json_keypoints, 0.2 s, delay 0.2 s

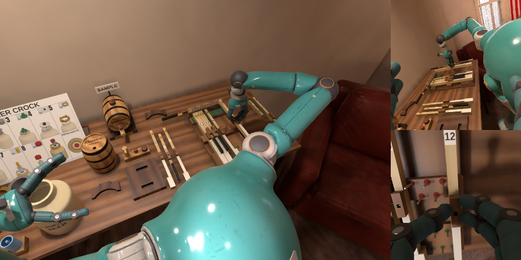R 338 -425 118, -2 -12 -99, -26 -96 12, 7, tips 0 -13 145, 12 12 146, -12 12 146. L 279 273 393, -8 -99 -7, -93 10 -35, 126, tips 0 75 145, 12 -74 147, -12 -74 147. Base. Camera -116 203 893, 51 -42 -75, -64 -77 0
{"right": {"points": [340.2, -410.6, 237.0, 341.4, -412.0, 116.2, 334.3, -438.1, 119.5], "thumb": [0.0, -12.7, 145.1], "index": [11.5, 11.6, 146.4], "middle": [-11.5, 11.7, 146.2]}, "left": {"points": [288.2, 392.1, 401.2, 211.1, 279.7, 367.1, 347.1, 265.7, 418.5], "thumb": [0.0, 75.1, 145.4], "index": [11.5, -74.1, 146.5], "middle": [-11.5, -74.1, 146.5]}, "base": [0.0, 0.0, 0.000]}

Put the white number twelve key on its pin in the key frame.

{"right": {"points": [334.7, -408.8, 228.3, 340.2, -414.9, 108.1, 334.9, -434.1, 110.6], "thumb": [0.0, -0.2, 139.4], "index": [11.5, 1.4, 142.1], "middle": [-11.5, 2.0, 142.5]}, "left": {"points": [288.1, 392.2, 401.2, 210.9, 279.8, 367.1, 347.0, 265.8, 418.5]}, "base": [-0.1, -0.1, 0.000]}
